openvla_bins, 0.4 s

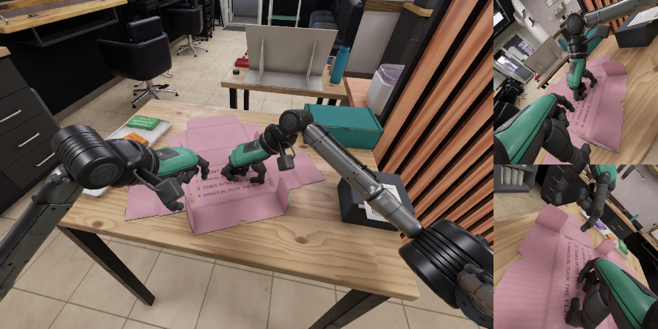R -7 49 580, -2 71 70, -99 -11 7, 17, tips 15 24 104, 17 68 105, 7 44 73, -9 41 64, -22 39 58. L -116 55 455, 3 66 75, -49 66 -56, 46, tips 18 -7 119, 14 -92 122, 6 -44 74, -9 -40 66, -21 -39 59. Base. Head -6 34. Camera 434, 2 -72 -69

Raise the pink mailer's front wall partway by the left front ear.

128 128 128 128 128 128 53 128 128 128 128 128 128 128 128 128 128 128 128 128 128 128 128 128 128 128 128 128 189 127 135 128 128 122 127 128 128 128 128 128 128 128 128 128 128 128 128 128 128
